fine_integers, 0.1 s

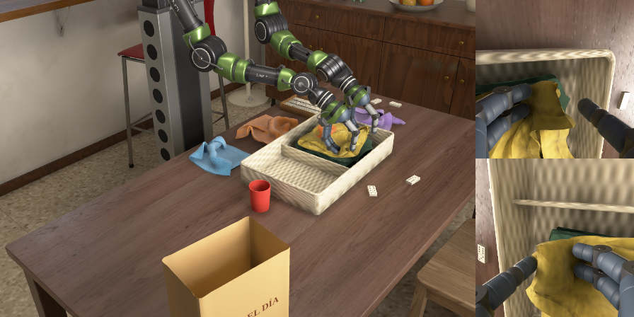R 715 -69 79, 37 0 -93, -92 -15 -37, 37, tips 0 -27 145, 12 27 146, -12 27 145. L 712 71 83, 37 2 -93, 92 -10 37, 49, tips 0 33 145, 12 -32 147, -12 -34 147. Base. Camera 1395 -1301 864, -58 63 -51, 75 66 -4
71530,-6889,7856,-21694,18695,-4175,3730,0,-2729,14495,1152,2697,14566,-1151,2726,14499,71158,7134,8260,21178,19303,4266,4947,0,3331,14531,1151,-3230,14651,-1152,-3422,14698,0,0,0

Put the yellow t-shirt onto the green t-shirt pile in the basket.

71754,-6909,7786,-21633,18682,-4248,3737,0,-2667,14460,1151,2686,14610,-1151,2705,14551,71267,7285,7783,21129,19323,4400,5373,0,3303,14527,1151,-3219,14652,-1151,-4321,14897,11,3,2
